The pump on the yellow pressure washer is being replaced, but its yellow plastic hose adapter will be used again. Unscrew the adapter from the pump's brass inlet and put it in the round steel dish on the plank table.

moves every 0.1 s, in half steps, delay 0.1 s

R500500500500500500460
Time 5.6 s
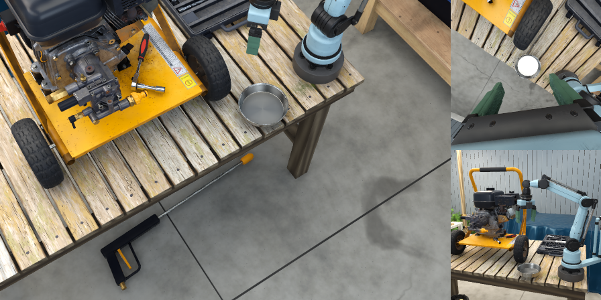C561 R529784487496600499518501598094

R496502498497512503460
R491506495492528506460
R481510490483554511500
R472512485475580513500
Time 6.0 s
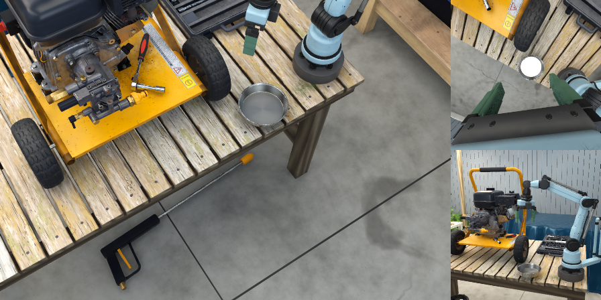C561 R526786486490599494538509592082

R468514483466592512465
R465516482462594511500
R462516482458594506500
R462514482456594503500
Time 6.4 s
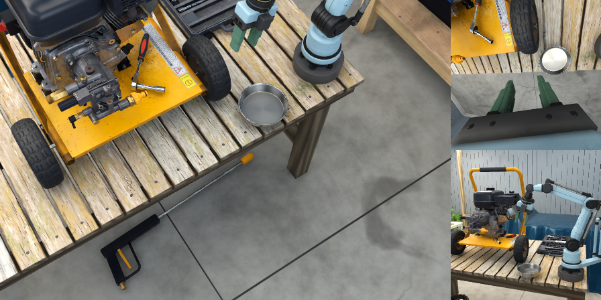C561 R519789482474594480586532540047

R463514484450592500500
R463514484448588496500
R462514485445586493500
R460512483441584492500
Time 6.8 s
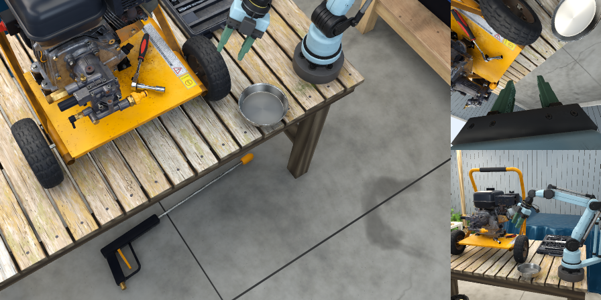C561 R510792478458585468588530464047

R460512483436580488500
R462512485433578485500
R460514486431576482500
R460512486428572479500
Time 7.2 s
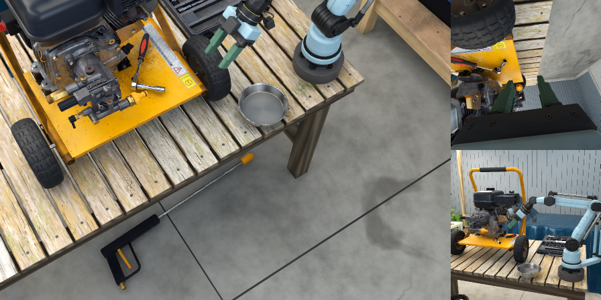C561 R501795475443571458551490415047

R460512486424568477500
R462512485423564476500
R460512486421560474500
R460512486417556472500
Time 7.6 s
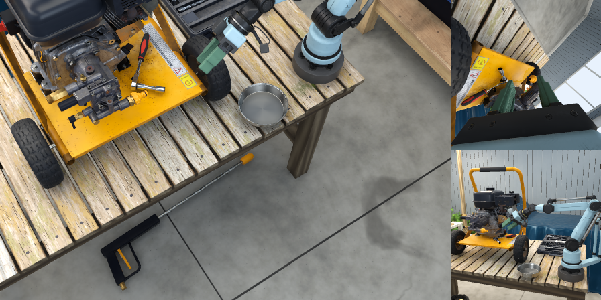C561 R493798472433556451502436423047

R463512487415552469500
R464512488415548469500
R463512487412544466500
R463512487411540465500
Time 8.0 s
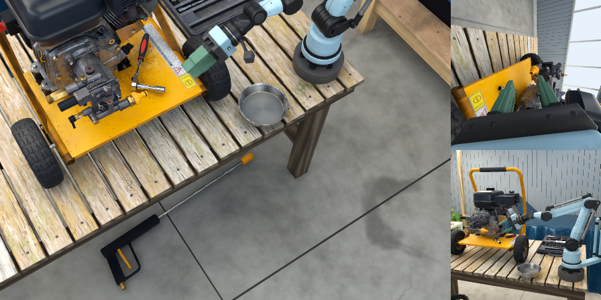C561 R484801469425539446463408485047

R466510487411536465500
R467510488408532461500
R470512489410526460500
R470512489409524459500
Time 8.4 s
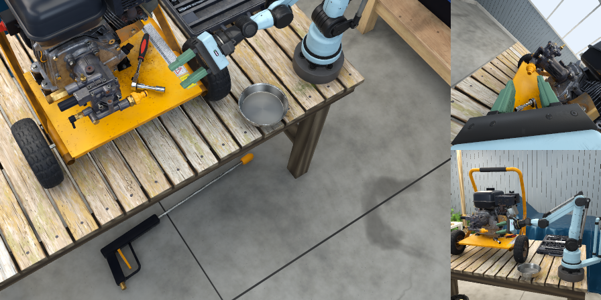C561 R477803466421523444444436552047

R470510489407520457500
R471510487407516457500
R474510488409512456500
R477510488411508455500
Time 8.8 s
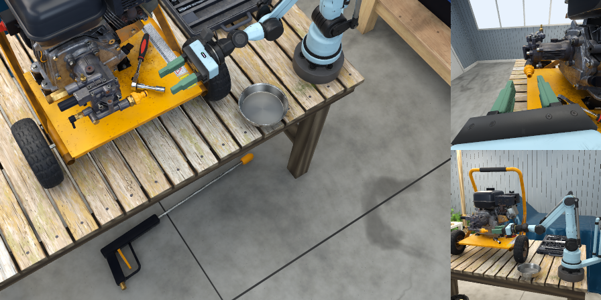C561 R471805463419510442443506582047

R478512489409506453500
R478510489410504450500
R482508491425502456500
R489506493446500466500
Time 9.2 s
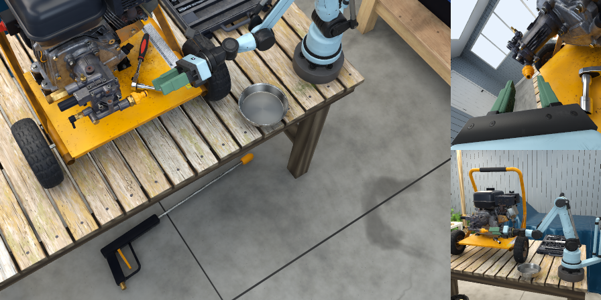C561 R466807461419501442460572557047

R496504495469500481500
R497502497488500492500
hold
hold
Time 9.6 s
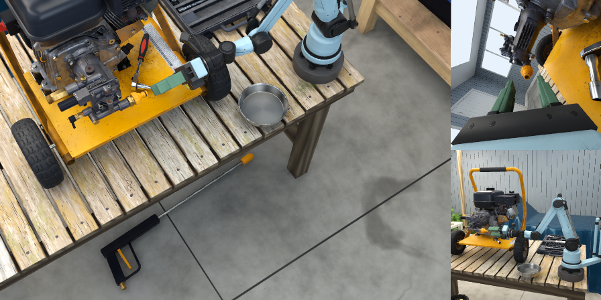C561 R465808460419500442467582546047

R499500498500500500500
R486500493491502495500
R470500486483502488500
R461500481476504484500
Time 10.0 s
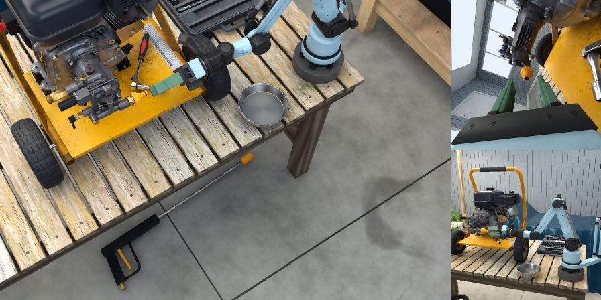C561 R462808459418500442471587541047

R458500478473504480500
R462500479475502482500
R470500483479502487500
R479502487484502490500
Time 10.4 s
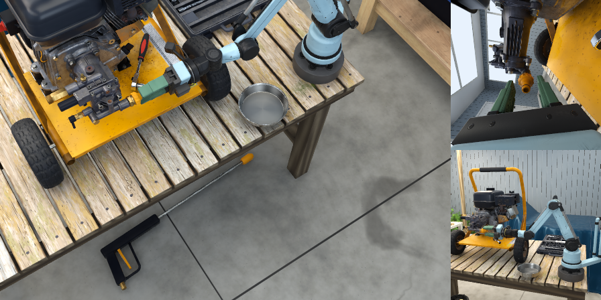C561 R454808454417500444483596524047

R487500490489500493500
R495500497
hold
hold
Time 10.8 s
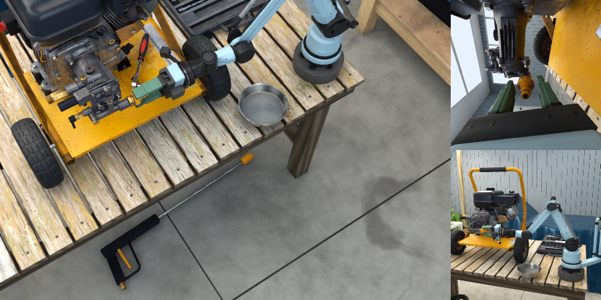C561 R452808453417500444486597520047

R500500500500500500460
R500500500500500500460
R500500500500500500460
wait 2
R500500500500500500464
hold
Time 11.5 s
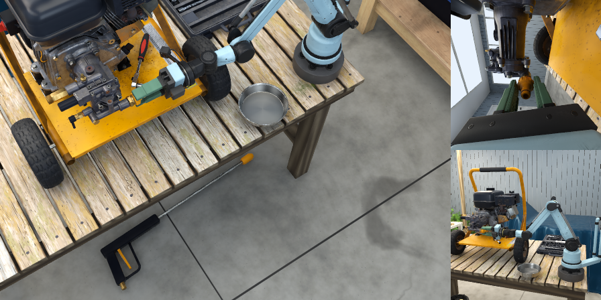C561 R452808453417500444486597520033

hold
R500500500508500504500
R500500500539500525500
R500500500574500548500
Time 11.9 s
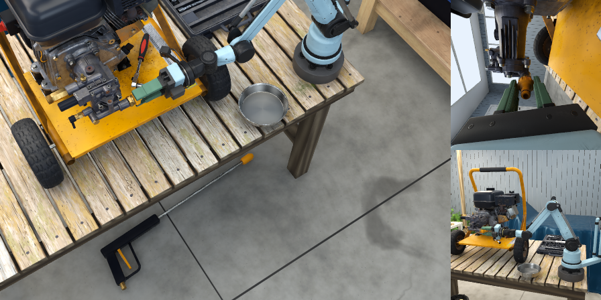C561 R452808453417500444479593530033

R500500500588500560500
R500500500591500560500
R500500500590502558500
R500500500588500560500
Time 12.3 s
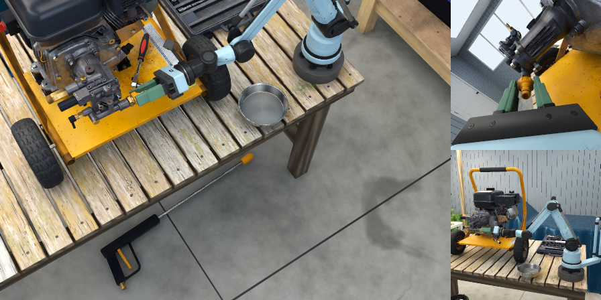C561 R452808453417500444448538577033

R500500500589500561500
R500500500589500561500
R500500500588500560500
R500500500588500560500
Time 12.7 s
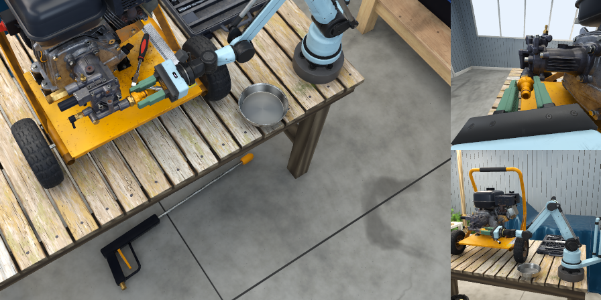C561 R452808453417500444449459575033

R500500500589500561500
R500500500588500560500
R500500500588500560500
R500500500591500560500
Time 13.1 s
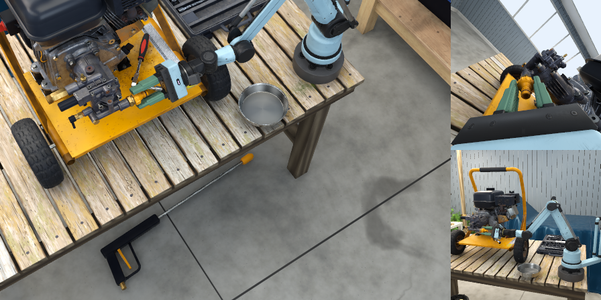C561 R452808453417500444482405527033

R500500500588500560500
R500500500589500561500
R500500500591500560500
R500500500591500560500
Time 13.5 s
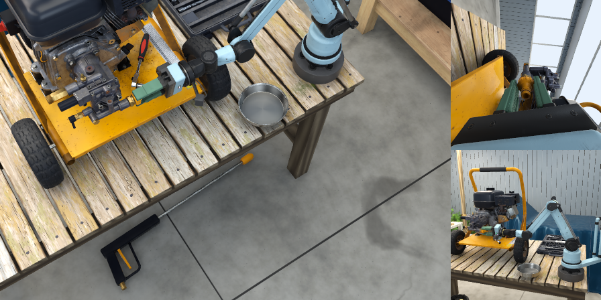C561 R453808453417500444526411462033

R500500500589500561500
R500500500583500556514
R500500500552500535500
hold
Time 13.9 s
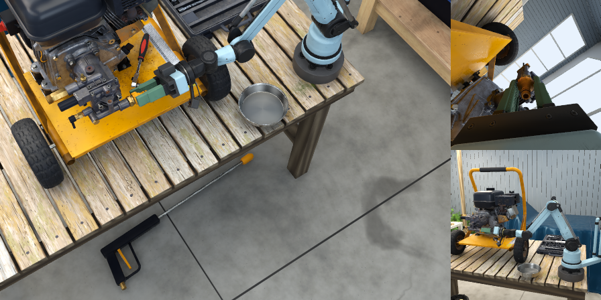C561 R453808453417500444551460424033

hold
R500500500500500500500
hold
R500500500495500497500
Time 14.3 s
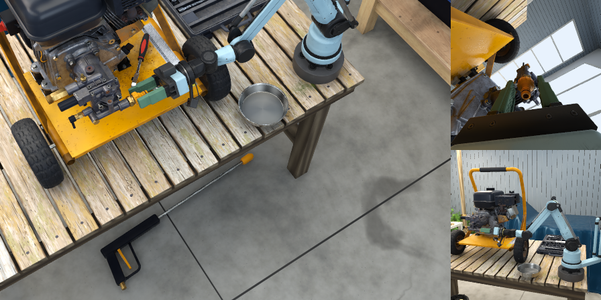C561 R453808453417500444552461424047

R500500500463500474500
R500500500429500452500
R500500500414500444500
R500500500412500440500
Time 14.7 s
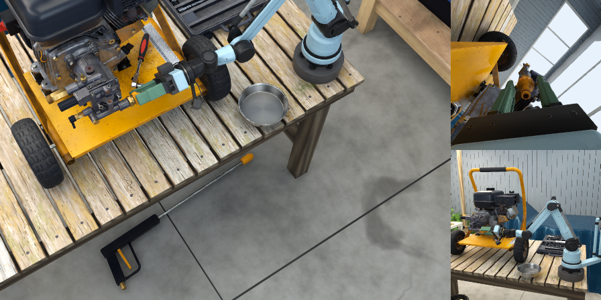C561 R453808453417500444533420451047

R500500500411500439500
R500500500412500440500
R500500500409500440500
R500500500410500442500
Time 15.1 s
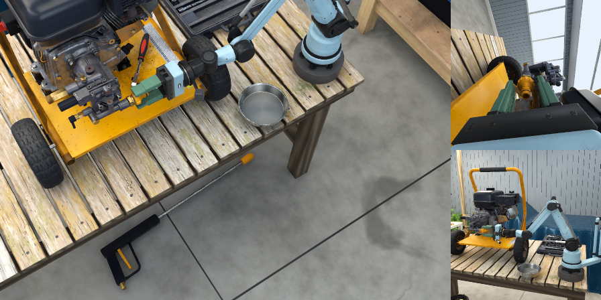C561 R453808453417500444490402515047

R500500500412500440500
R500500500412500440500
R500500500412500440500
R500500500412500440500
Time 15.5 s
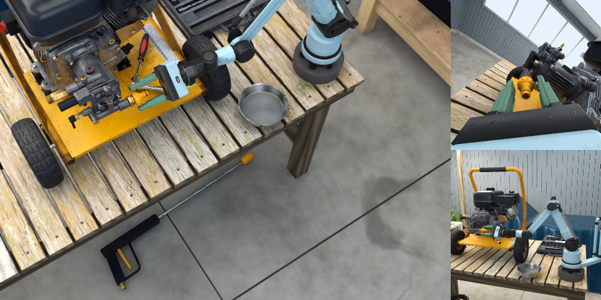C561 R453808453417500444453445569047

R500500500411500439500
R500500500409500440500
R500500500410502442500
R500500500412500440500
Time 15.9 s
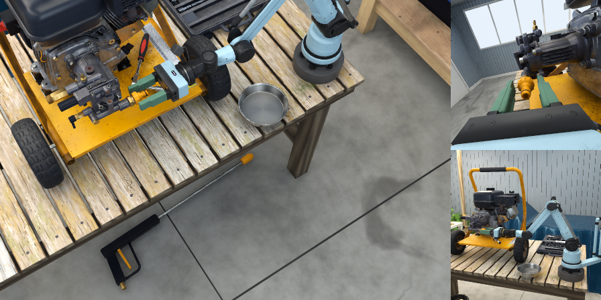C561 R453808453417500444446523581047

R500500500411500439500
R500500500412500440500
R500500500410500442500
R500500500414500444500
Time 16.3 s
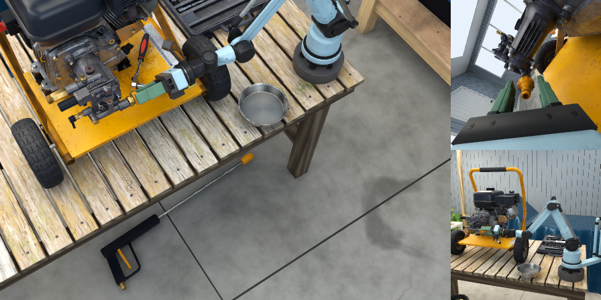C561 R453808453417500444472586542047

R500500500447500464500
hold
hold
R500500500500500500460
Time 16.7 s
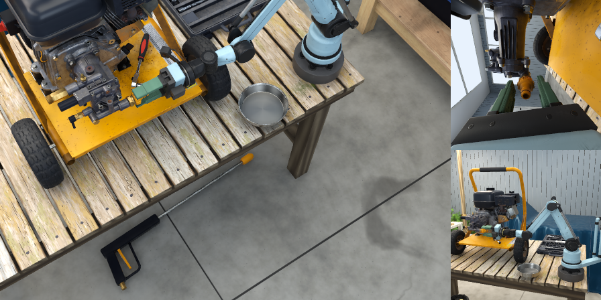C561 R453808453417500444487597520047

R500500500500500500460
R500500500500500500460
hold
R500500500500500500460
R500500500500500500467
R500500500507500505500
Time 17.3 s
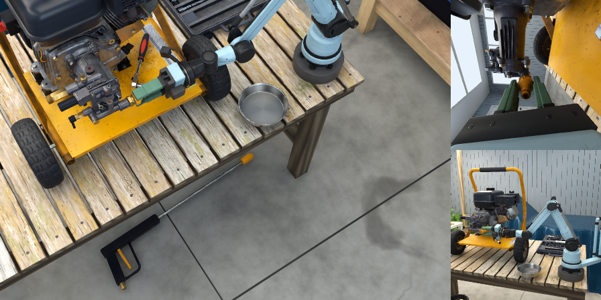C561 R453808453417500444487597520032

R500500500539500525500
R500500500572500547500
R500500500586500556500
R500500500588500560500
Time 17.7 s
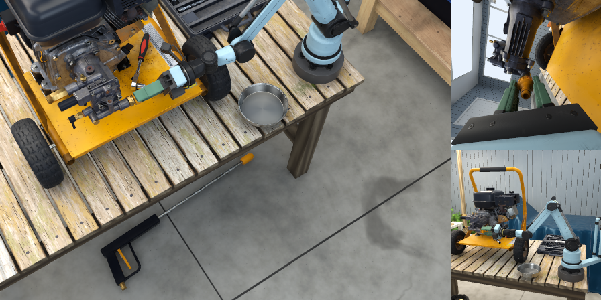C561 R453808453417500444465578552032

R500500500591500560500
R500500500591500560500
R500500500588500560500
R500500500588500560500
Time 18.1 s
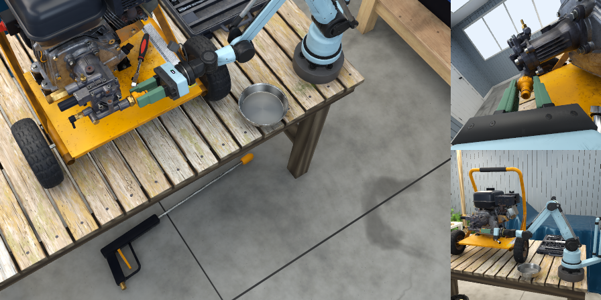C561 R453808453417500444444508583032

R500500500590500558500
R500500500591500560500
R500500500588500560500
R500500500589500561500
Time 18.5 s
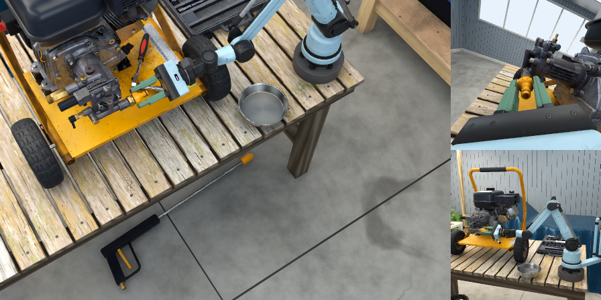C561 R453808453417500444459433561032

R500500500588500560500
R500500500591500560500
R500500500591500560500
R500500500588500560500
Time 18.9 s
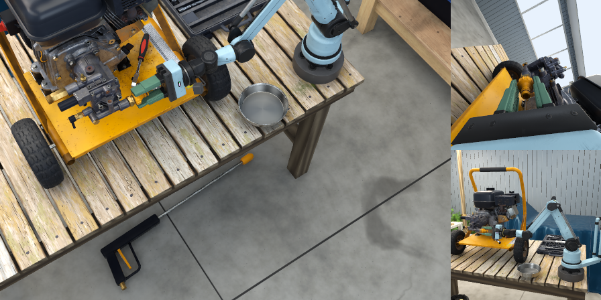C561 R453808453417500444499400501032

R500500500588500560500
R500500500591500560500
R500500500591500560500
R500500500584500558500
